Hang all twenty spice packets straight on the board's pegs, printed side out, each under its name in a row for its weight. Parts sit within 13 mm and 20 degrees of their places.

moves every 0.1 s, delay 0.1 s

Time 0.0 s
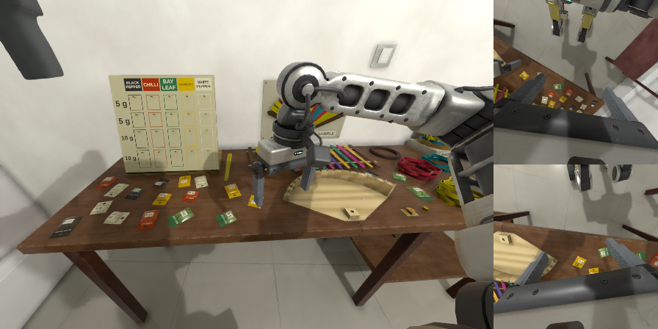C532 R518560320500600500409500459110e589517314 L456499272500600500409500459110e411469222

hold
B500500498
B500500493
B500500486
B500500479
B500500472
R501500500 B500500466
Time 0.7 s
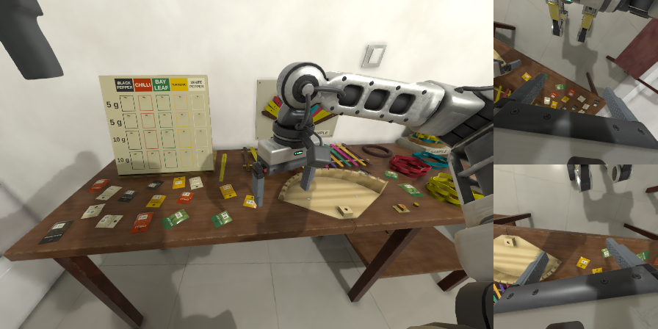C532 R518560320500600500409500459110e591517313 L456499272500600500409500459110e411469223

B500500460
B500500453
B500500447
L501500501 B500500443
B500500438
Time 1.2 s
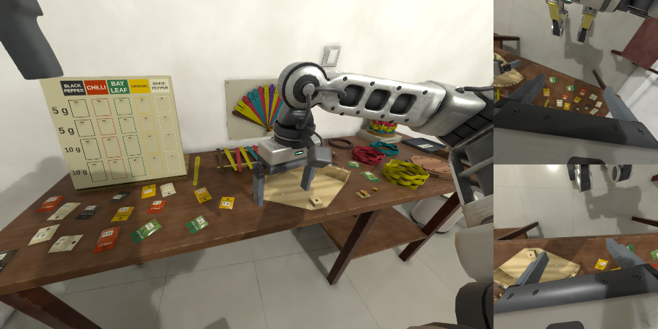C532 R519560320500600500409500459110e592517312 L456499272500600500409500459110e411468224

B500500434
B500500430
B500500426
R501500500 B500500423
B500500421
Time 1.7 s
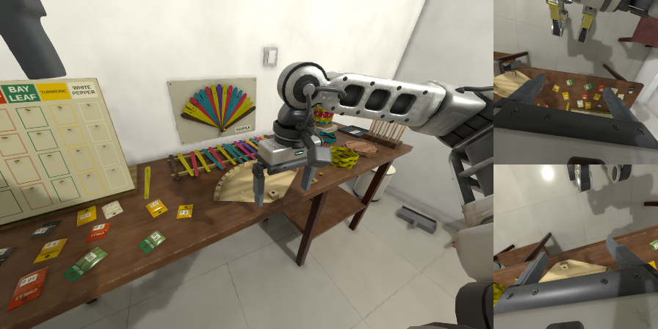C532 R519560320500600500409500459110e593517311 L456499273500600500409500459110e411468225

B500500420
B500500418
B500500418
B500500418
B500500419
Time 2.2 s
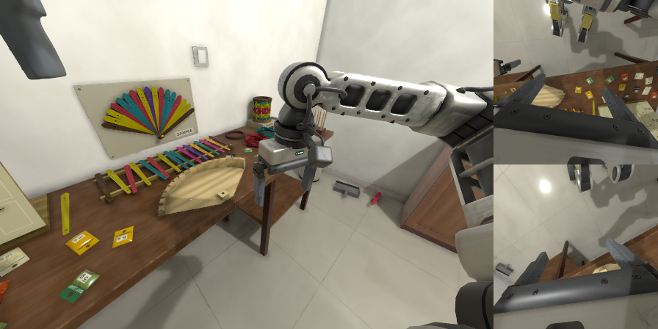C532 R519560320500600500409500459110e593517311 L456499273500600500409500459110e411468225

B500500420
B500500422
B500500424
B500500427
B500500430
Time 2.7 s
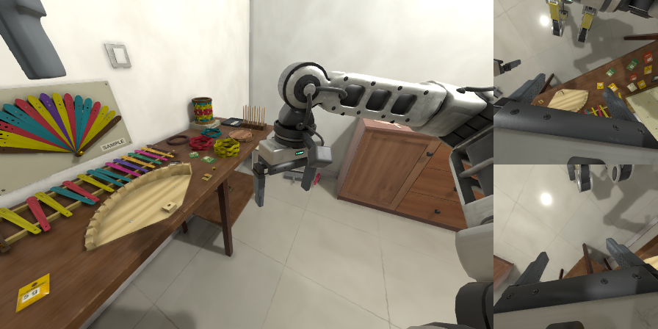C532 R519560320500600500409500459110e592517311 L456499273500600500409500459110e411468224

B500500434
B500500439
B500500445
R499500500 B500500450
B500500455
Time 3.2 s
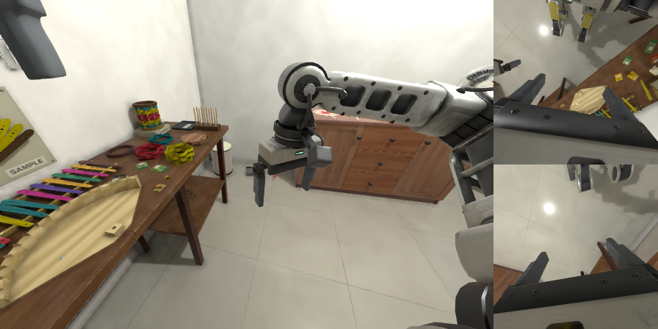C532 R519560320500600500409500459110e591517312 L456499273500600500409500459110e411468224

B500500461
B500500467
L499500499 B500500474
B500500481
B500500488
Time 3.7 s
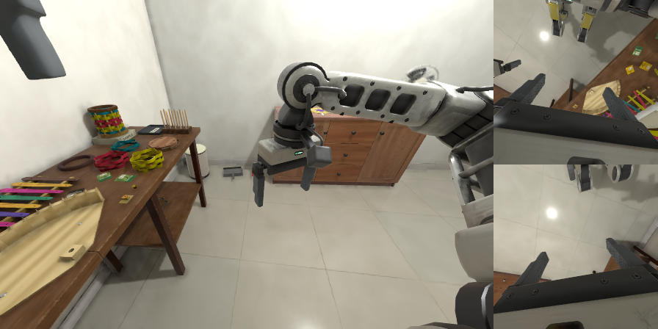C532 R519560320500600500409500459110e590517314 L456499272500600500409500459110e411469222

R499500500 B500500495
B505500503
B515500512
B527500521
B539501529
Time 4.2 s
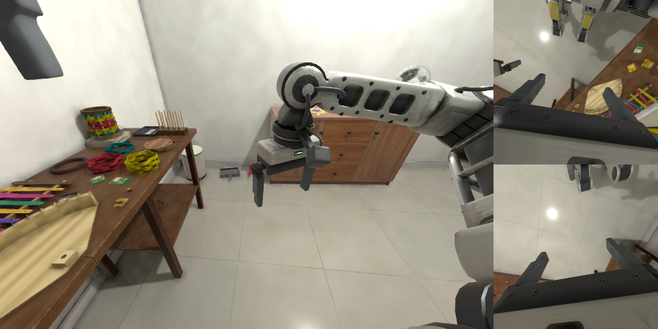C532 R518560320500600500409500459110e587517317 L456499272500600500409500459110e410469223

B548502537
B555502543
B560502546
R499500500 L499500500 B563503548
B563503549
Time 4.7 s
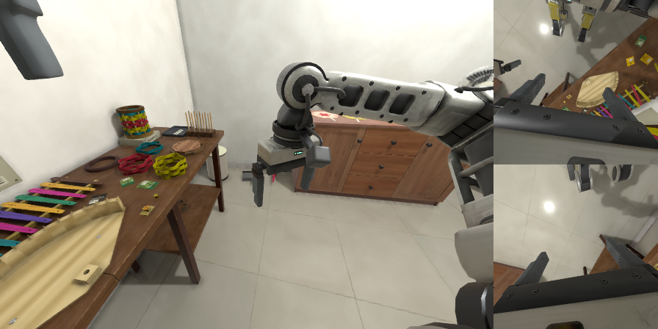C532 R518560320500600500409500459110e586517319 L456499272500600500409500459110e409469223

B560503547
R500500500 B555503543
L501500499 B548502538
B539501531
B529500522
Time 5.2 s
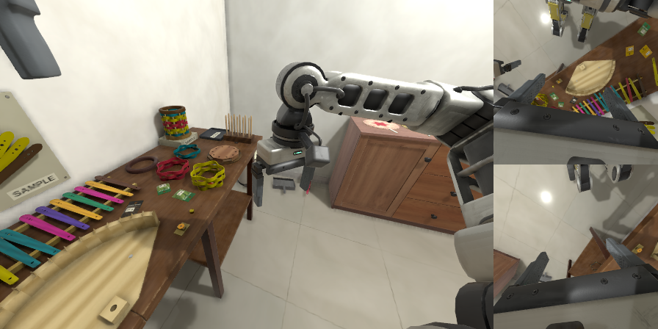C532 R518560320500600500409500459110e588517317 L456499272500600500409500459110e410469222

B517500513
R502499499
L501499499
hold
hold
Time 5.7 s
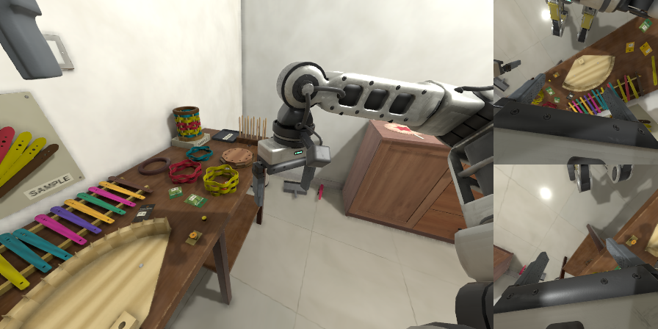C532 R518560320500600500409500459110e589517314 L456499272500600500409500459110e410469222

hold
hold
R495501503500505501460 L497506505500493500460
R488503507501512502460 L492515513500485500460
R479506513501521503466 L486526524500474500466
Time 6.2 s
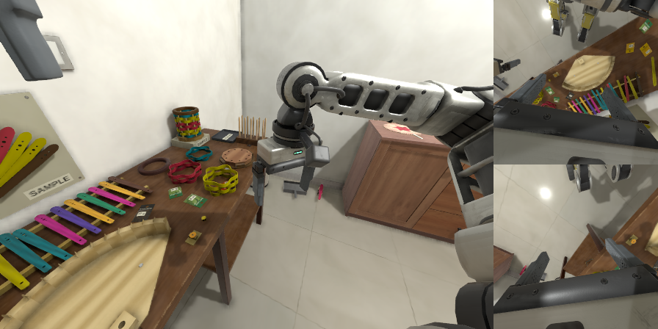C532 R517560321499600500406499465077e588517315 L455501274500600500412500453077e410469223

R471507517500530504500 L482535532500463500500
R464509521500536505500 L479541537500457500500
R460510523500539507500e472496512 L477544539500454500500e493511522
R459510524499541508500e472496511 L476545539500453500500e492514525
R459509524498542508500 L477545540501453500500
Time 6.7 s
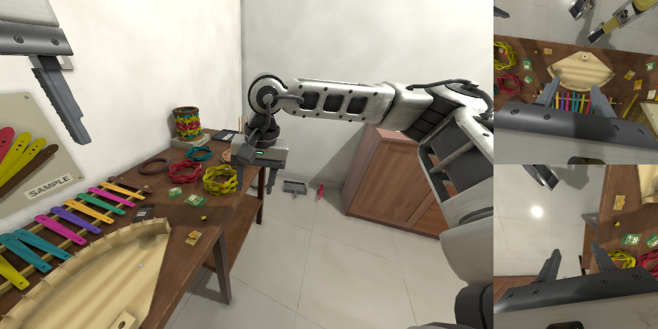C532 R499565331491600503404490527058e574515322 L444522293500600499469499405058e407474233

R459510524497541508500 L477544540501453500500e498514527
R459510524497541508500 L477544540501453500500e497518531
R459510524496541509500 L477545541501453500500e495525533
R459509524495541509500 L477544540501453500500e495530534
R459509525494540509500 L477544540500453500500e496534534
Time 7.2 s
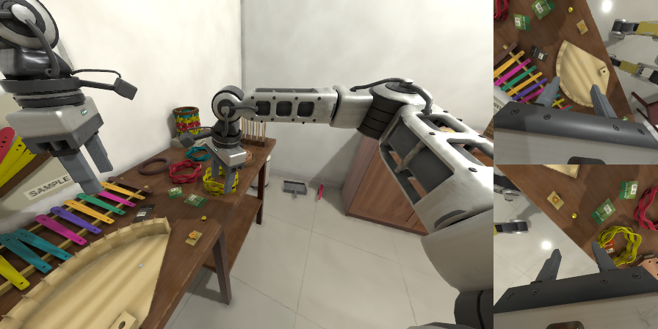C532 R476570345480598508454484587058e556517327 L431547315500600500555500417058e406486250

R459509524493540510500 L477544541500453500500e498537534
R461511523493539510500 L477545541501453501500e503538533
R464511522493535510500 L478544538501455501500e506541531
R471511517494528508500 L482539532501462500500e508537525
R480510512495520506500 L487532524501472500500
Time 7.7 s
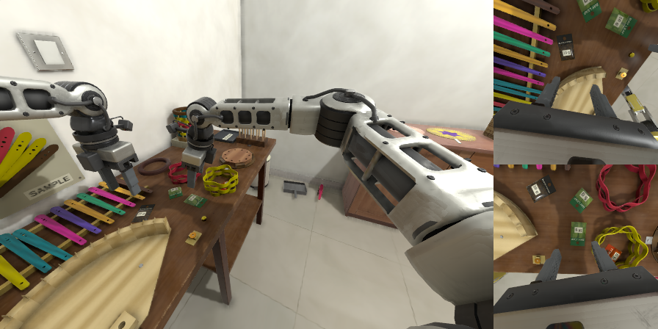C532 R455576357471595512525495597058e538521327 L419572336500600499599500488058e408507267

R489508506498511504500 L492520514501484500500
R496505503 L497510506501494500500
R499502500500501500500 L499503502
L500501500500500500500
hold
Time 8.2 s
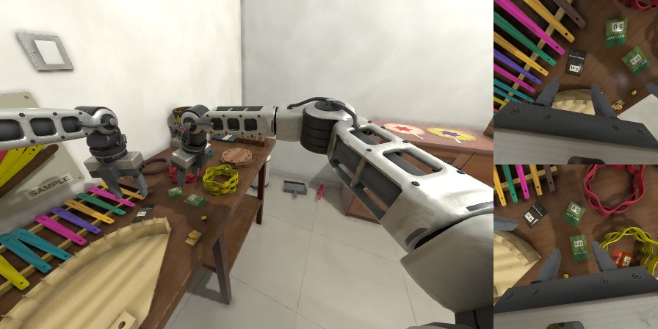C532 R451579360469594513539500592058e535523327 L416580341500600500600500509058e410512270

hold
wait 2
R500502501 L499501502
R500505502 L497505503
R499514503 L497514503500500501500e498514503
R499523503500501501500 L497523503
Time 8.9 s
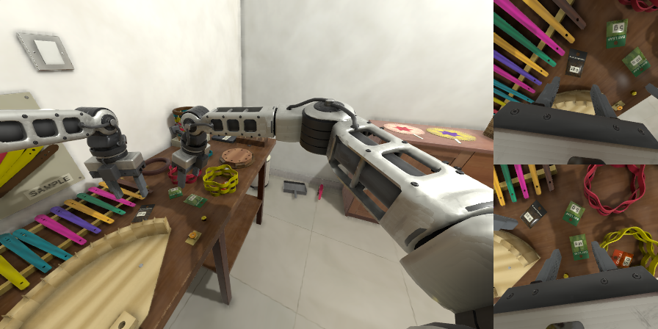C532 R451581360469594513539500592058e535525327 L415582342500600500600500509058e410515271

R499526501 L498526502
R500524500 L499524501
R500524500 L500523500
R500523500 L500523500
R500520500 L500520500
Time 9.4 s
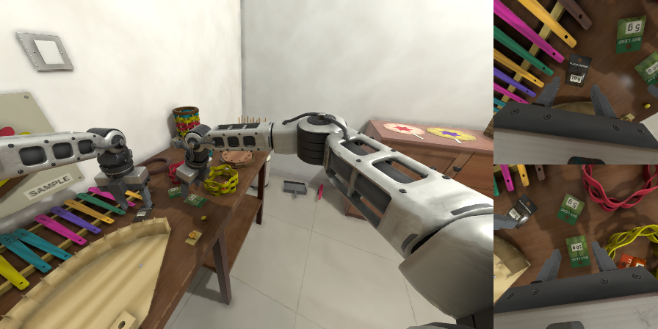C532 R450595361468594513540500592058e534532327 L415595343500600500600500509058e410523273

R500516500 L500516500
R500511500 L500512500
R500507500 L500507500
R500503500 L500503500
R500501500
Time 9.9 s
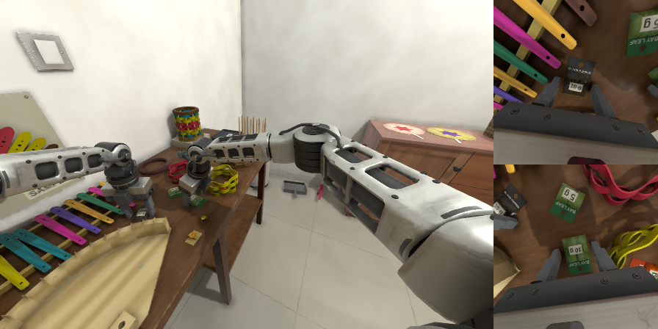C532 R450601361468594514540500592058e534535327 L415602343499600500600501509058e410526274

hold
hold
R500500500500500500483 L500500500500500500483
hold
hold
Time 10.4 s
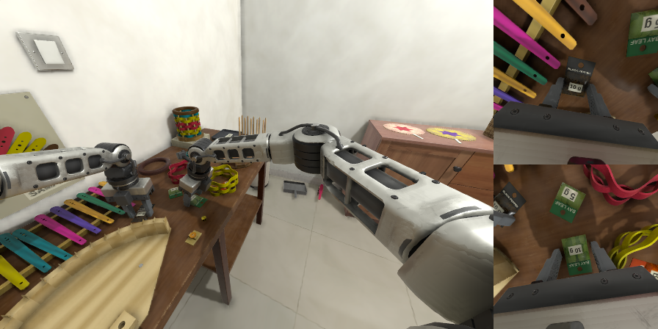C532 R450601361468594514540500592045e534535327 L414602343499600500600501509045e410526274

hold
R500499500 L500499500
R500497500500500500496 L500494500
R500493500 L500487500
R500487500 L500476500
R500482500 L500467499
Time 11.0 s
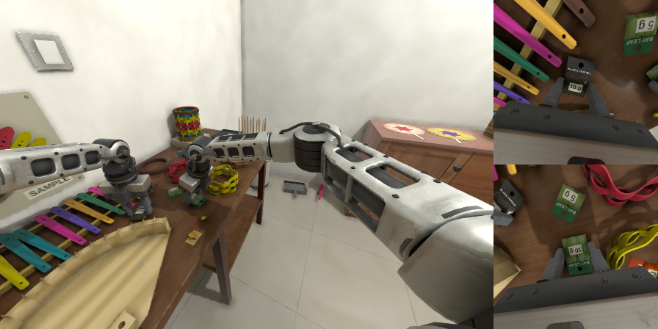C532 R450598361468594514540500592044e534533327 L415596343499600500600501509045e409523273

R501477500 L500463497
R501473500 L498464493
R501472500500500499500 L494470481501502500500
R502472501501499498500 L490477468503503501500
R507473504503497496500 L485485454504503502500e464470455
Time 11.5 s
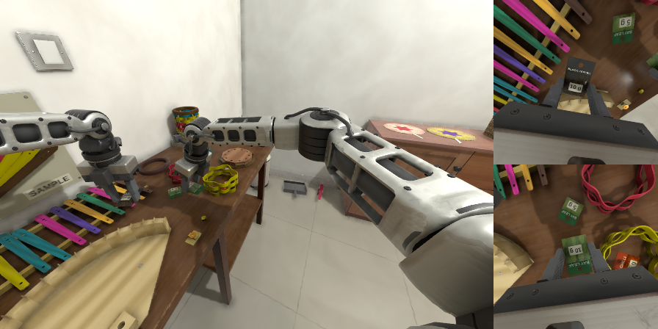C532 R451584361469594514539499592044e535526327 L412579334498600503600501507045e401509263

R514475507504495494500 L484491445504504502500e461479446
R522478511506492490500 L484494441504505502500e460491440
R527480514508490487500 L484494441504505502500e465499438
R532482516509489485500 L483493441504505503500e468509435
R535483517509488483500 L483493440504505503500
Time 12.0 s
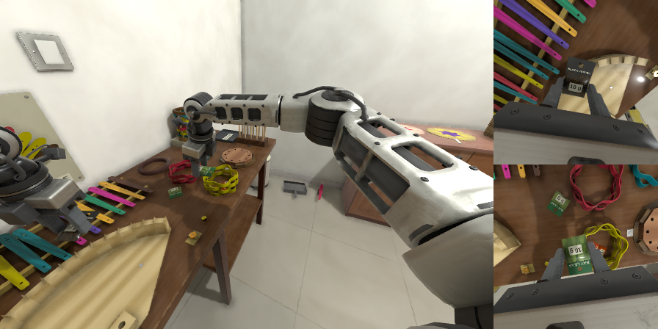C532 R464572367486596523522481596044e538517326 L403574303494599513600506499045e380505230

R535483518508487482500 L483493441504505503500e479525430
R533484517506488483500 L482494441504505503500e486535429
R528486514505490485500 L482495445504504503500
R523489511504492488500 L485495450503504503500
R516493508502495492500 L489497464501503502500
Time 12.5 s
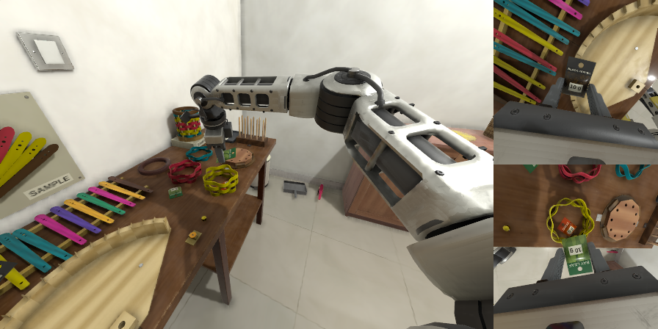C532 R480564376508594533494468594044e541511325 L394570272491597523599512491045e375524192

R510496505501497495500 L493498478500501502500
L496499490
hold
R500500500
hold
hold
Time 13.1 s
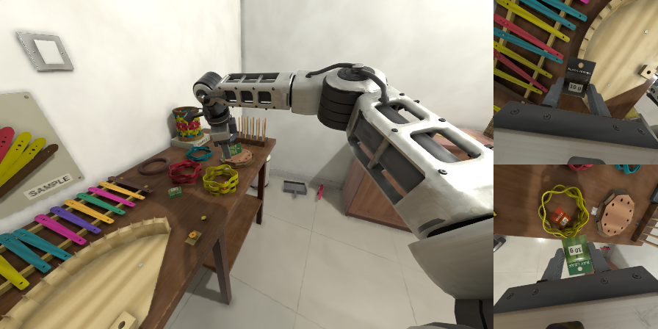C532 R483563377511593534490467594044e541510325 L392570266489597523599513490045e376529186

B499500503
B499500507
L500500499 B500500513
B501500518
B500500523
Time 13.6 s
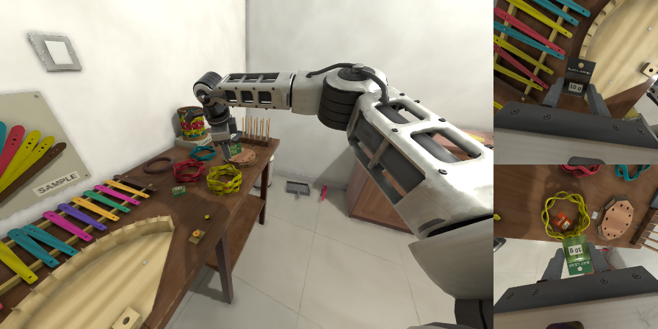C532 R483563377511593534490467594044e541510325 L392570266489597523599513490045e376529186

R499500500 B500500528
L500500499 B500500534
B500500539
R499500500 B500500543
B500500547
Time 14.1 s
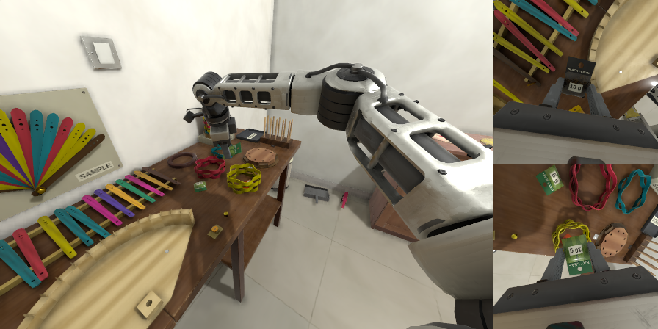C532 R483563377511593534490467594044e541510325 L392570266489597523599513490045e376529186

L499500500 B500500551
B500500556
B500500560
L500500499 B500500563
B500500566
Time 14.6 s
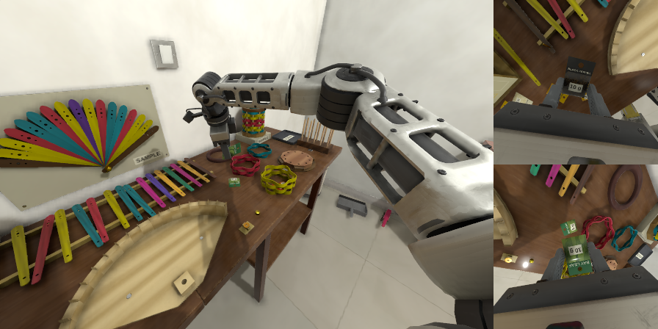C532 R483563377511593534490467594044e540510325 L392570266489597523599513490045e376529185

B500500570
R499500500 B500500573
B500500575
R500500500501499500500 B500500577
B500500579
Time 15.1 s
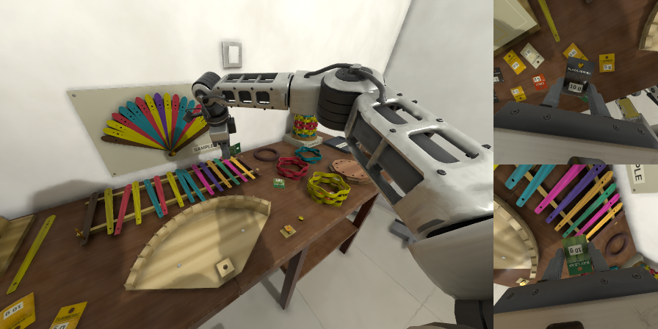C532 R482563377511593534489467594044e540510325 L392570266489597523599513490045e376529185

R500499500500500500500 B500500581
B500500583
B500500583
B500500584
B500500584
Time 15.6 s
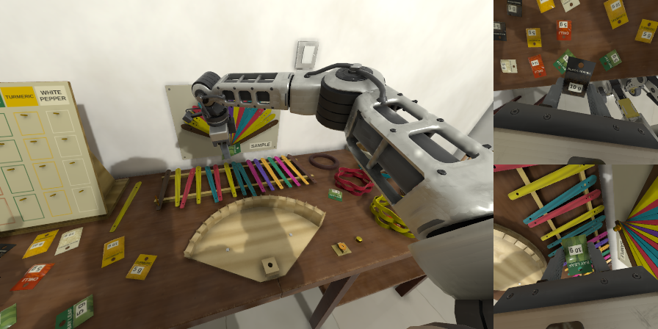C532 R482562377511593534489467594044e540510325 L392570266489597523599513490045e376529185

B500500584
B500500584
B500500583
B500500582
B500500580
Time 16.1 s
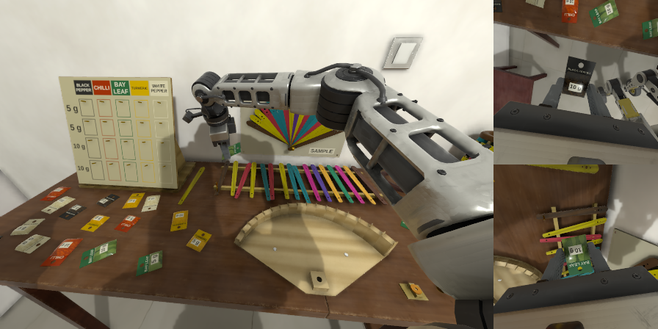C532 R482562377511593534489467594044e540510325 L392570266489597523599513490045e376529185

B500500579
B500500577
B500500574
B500500572
B500500569
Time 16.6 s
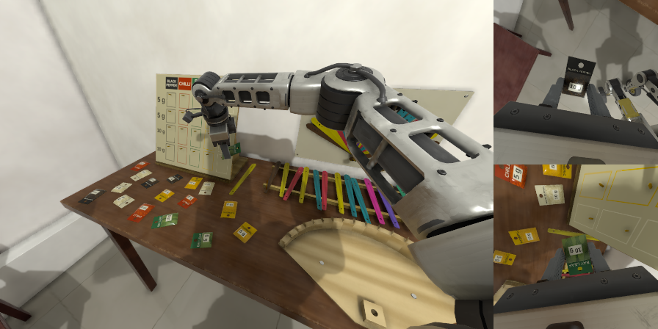C532 R482562377511593534489467594044e540510325 L392570266489597523599513490045e376529185

B500500566
B500500562
B500500559
R501500500 B500500555
B500500550
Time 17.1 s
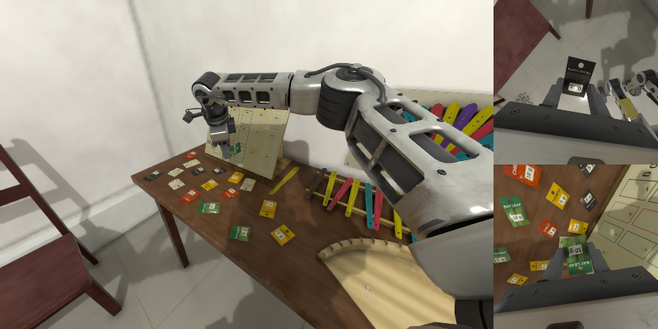C532 R482562377511593534489467594044e540510325 L392570266489597523599513490045e376529185

B500500546
B500500542
L500500501 B500500537
B500500532
R501500500 B500500527
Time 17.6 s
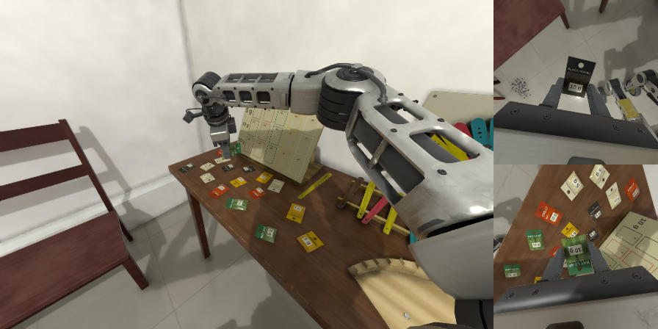C532 R483562377511593534489467594044e540510325 L392570266489597523599513490045e376529186

B500500522
B500500516
R501500500 L501500501 B500500511
B500500506
L500500500500501500500
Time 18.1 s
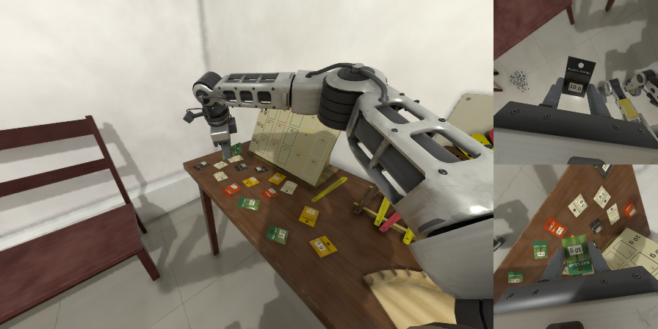C532 R483562377511593534489467594044e541510325 L392570266489597523599513490045e376529186

hold
hold
R506503504501498497500
R514506508501496494500
R526511514502493489500
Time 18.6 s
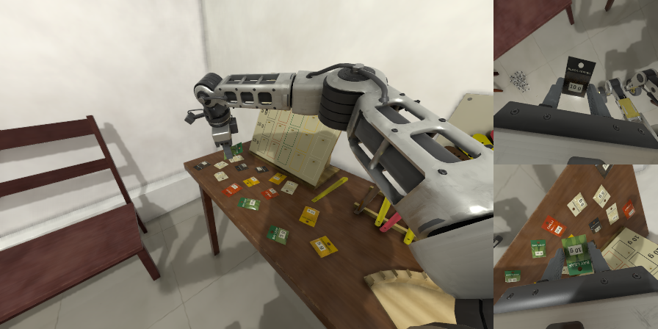C532 R486564379514592535485467593044e542511325 L392570266489597523599513490045e376529186

R536516520502490483500
R543519524502489480500
R546520526502489478500
R547521527501488477500
R547520527499489477500
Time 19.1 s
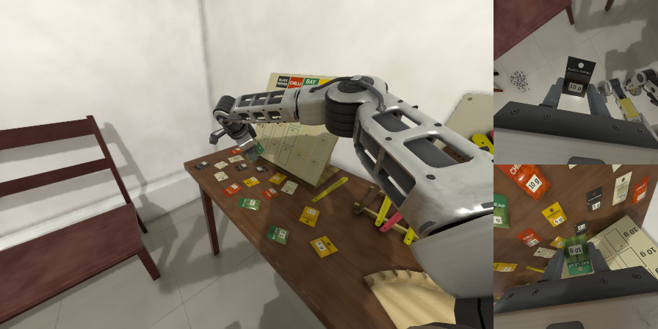C532 R509574392539581544455476586044e545515327 L392570266489597523599513490045e376529186

R547520527498490478500
R544519526498491479500
R537516521498493483500e502518503
R527512517499495488500e503517502
R517507511500498493500e500510501
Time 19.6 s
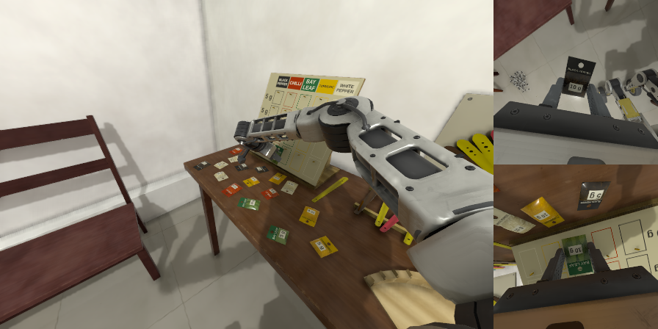C532 R531583404558566548437498578044e546525328 L392570266489597523599513490045e376529186

R508503505
R502500502500500500500
hold
hold
hold
R503502503
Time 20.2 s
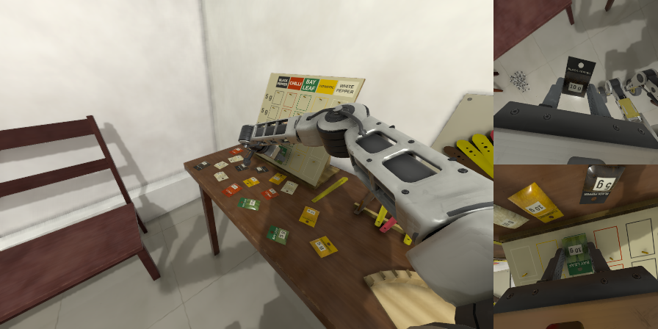C532 R533584406559564548437500578044e546526328 L392570266489597523599513490045e376529186

R507504506499500499500
R510505507
R510505507
R508504507
R505503505
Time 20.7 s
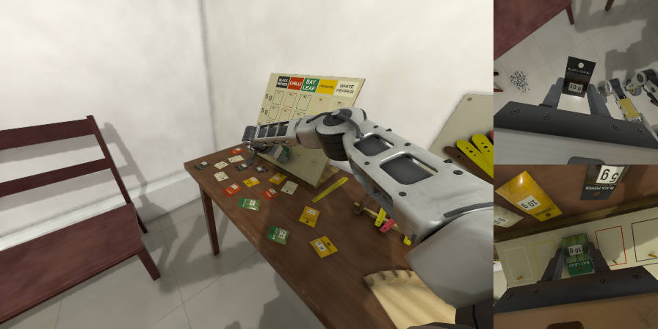C532 R538587409560564548437501578044e546528329 L392570266489597523599513490045e376529186

R502502502500499500500
hold
hold
hold
R500500500500500500513
hold
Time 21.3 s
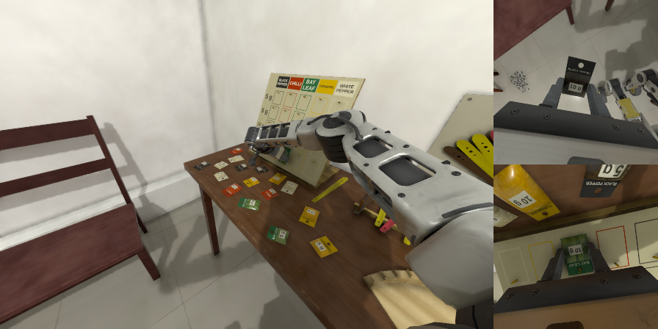C532 R539587410560564548437501577044e546529329 L392570266489597523599513490045e376529186

hold
hold
R499499498 L497500500501500500500
R495498496 L492501500503499501500
R491495492500501501500 L482501501506497502500
R486492486501502502500 L471502502509495502500
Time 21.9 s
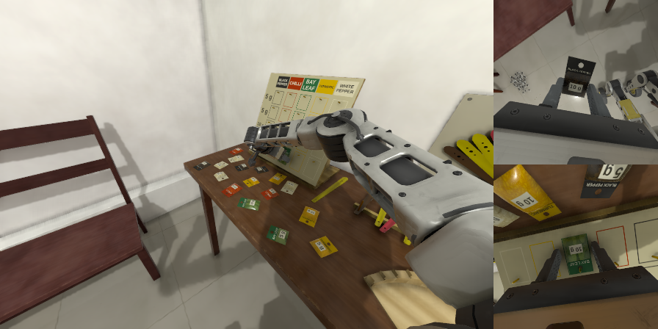C532 R537587409560564548437501577057e546527328 L389570266488596526599515491045e377532183

R486490482503506506500 L462503503512493503500
R491490479506512513500 L454503503515492503500
R499490477510520520500 L451503503516492503500e514526478
R506491476512527525500 L450503503516492503500e513524482
R510492475512531528500 L450503504517493503500e512519486
